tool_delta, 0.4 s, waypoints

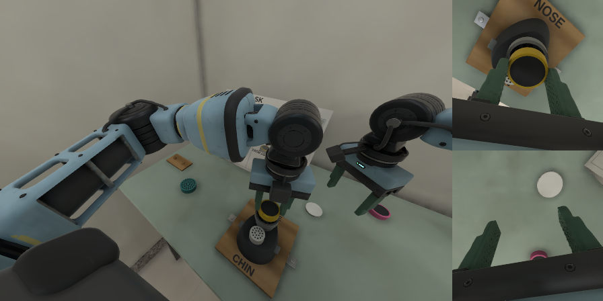R 297 313 233, 0 100 0, -24 1 97, 73. L 104 317 205, -1 100 0, 97 1 -24, 46. Base. Camera 448, 0 60 80, 100 0 0

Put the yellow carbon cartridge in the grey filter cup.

R500500500 L501499505500500500490 B500500500
